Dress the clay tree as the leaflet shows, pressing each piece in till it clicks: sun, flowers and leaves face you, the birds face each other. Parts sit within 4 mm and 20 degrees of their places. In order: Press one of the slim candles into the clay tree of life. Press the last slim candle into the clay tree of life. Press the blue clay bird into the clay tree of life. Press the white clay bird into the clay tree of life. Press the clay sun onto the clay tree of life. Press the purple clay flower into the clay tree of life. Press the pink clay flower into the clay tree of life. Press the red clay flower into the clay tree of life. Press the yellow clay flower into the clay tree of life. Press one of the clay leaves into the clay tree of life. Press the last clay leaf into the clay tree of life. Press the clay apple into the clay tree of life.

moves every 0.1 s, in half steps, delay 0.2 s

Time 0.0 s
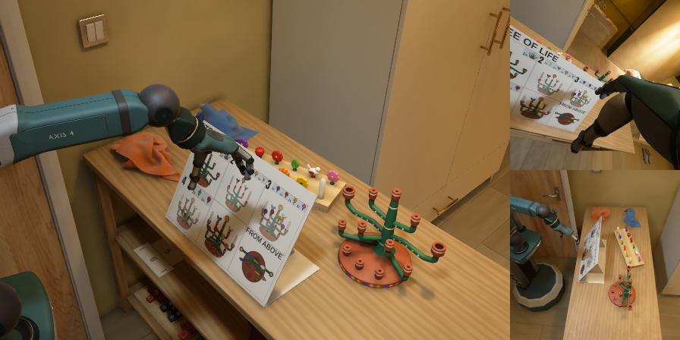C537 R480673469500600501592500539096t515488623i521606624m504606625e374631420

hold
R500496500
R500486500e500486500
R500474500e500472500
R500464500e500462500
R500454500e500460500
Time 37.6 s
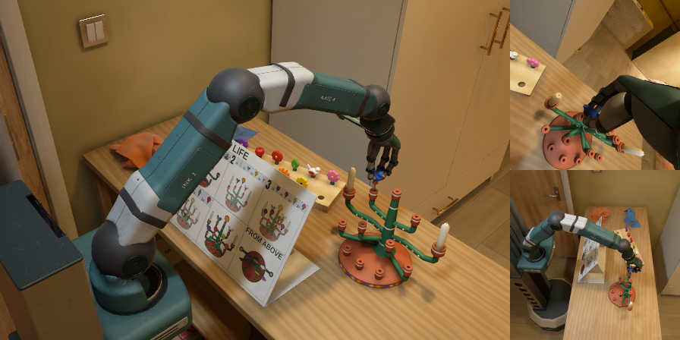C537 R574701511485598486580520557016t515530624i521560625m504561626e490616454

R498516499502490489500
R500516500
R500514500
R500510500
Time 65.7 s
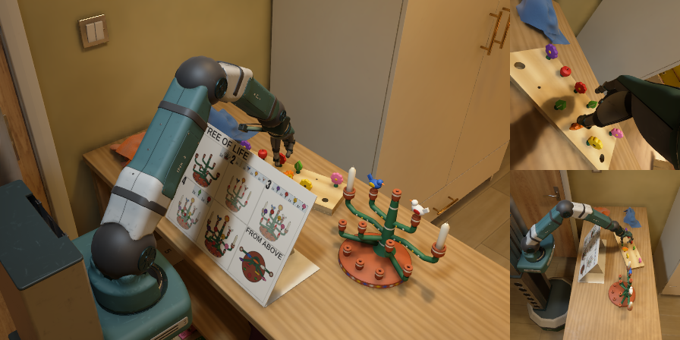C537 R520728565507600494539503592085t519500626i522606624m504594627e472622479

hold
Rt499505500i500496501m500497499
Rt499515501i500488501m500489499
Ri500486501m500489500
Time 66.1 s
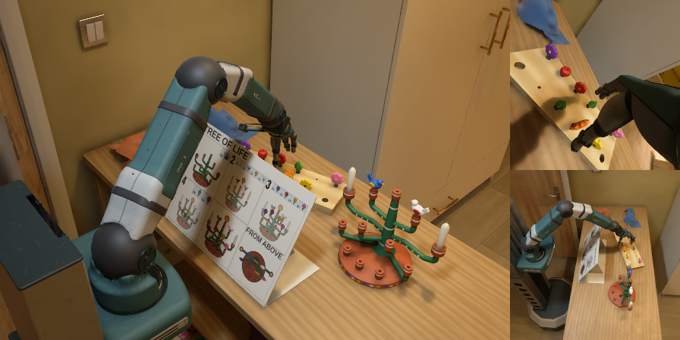C537 R520728565507600494539503592096t515491624i521604625m504605626e472622479

Rt500511500i500489500m500488500
Rt500511500i500489500m500488500
Rt500512500i500489500m500488500
Rt500512500i500489500m500488500
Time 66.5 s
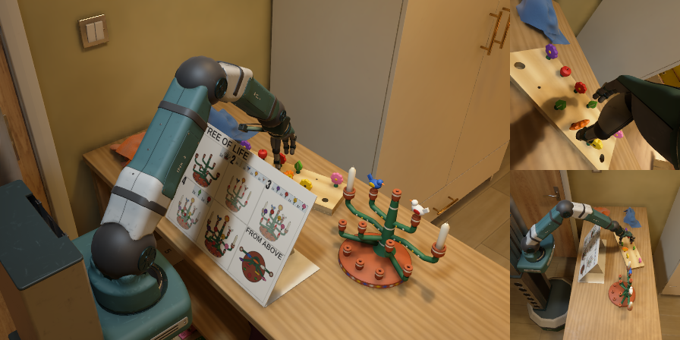C537 R520728565507600494539503592066t515507625i521588626m504589625e472622479

Rt500510500i500489500m500488500
Rt500500499i500498500m500499500
Rt501513497i500490498m500495499
Rt500503500i500496500m500495500
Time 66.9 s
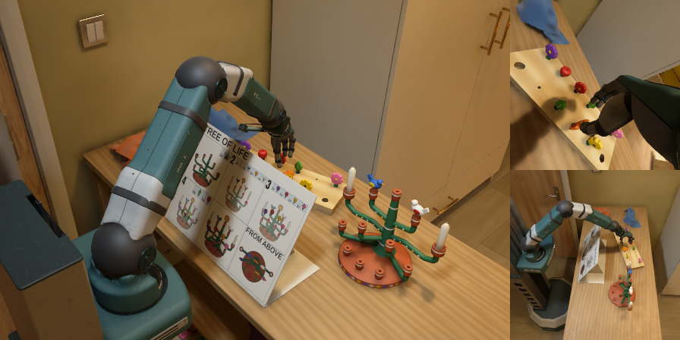C537 R520728565507600494539503592042t515519624i521575626m505576625e472622479

Rm500495500
Rt500501500i500498500m500499500
Rt501517496i500488497m500495498
Rt500499500i500501500m500499500
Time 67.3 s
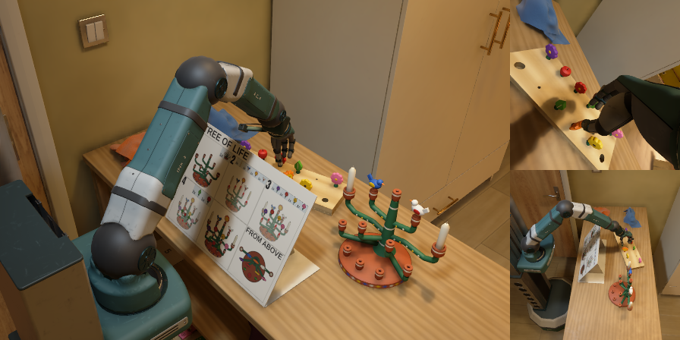C537 R520728565507600494539503592031t515525624i521569625m505572625e472622479

Ri500504501
hold
hold
R501500498494488494500t500496500i500504500m500503500
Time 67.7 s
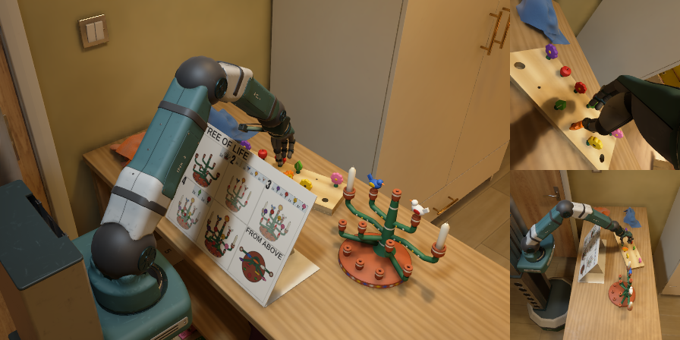C537 R520728565507600494539503592032t515524624i521570625m505571625e472622479

R503500495487476487500
R501500494485470486500
R500500496486468484500
R500500496489468484500
